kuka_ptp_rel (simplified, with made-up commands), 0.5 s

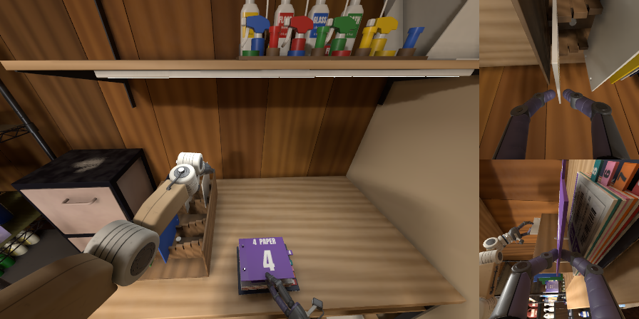R joints -14 25 -52 92 28 19 -165, 333 -105 902, 87 49 -6, -6 -2 -100, 0, tips 0 -7 145, 0 7 146. L joints 58 -13 -16 43 17 -57 -86, 704 138 1059, 72 0 -69, 0 100 0, 11, tips 0 14 146, 0 -13 147. Torso joints 611. Base. Head -2 32. Camera 105 -4 1502, 85 -3 -53, -3 -100 0

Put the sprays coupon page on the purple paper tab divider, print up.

R: PTP_REL {A1 0.40, A2 4.06, A3 1.37, A4 11.78, A5 -5.69, A6 -22.02, A7 5.80}
L: PTP_REL {A1 -0.19, A2 -0.01, A3 0.04, A4 -0.61, A5 -0.21, A6 0.77, A7 0.23}
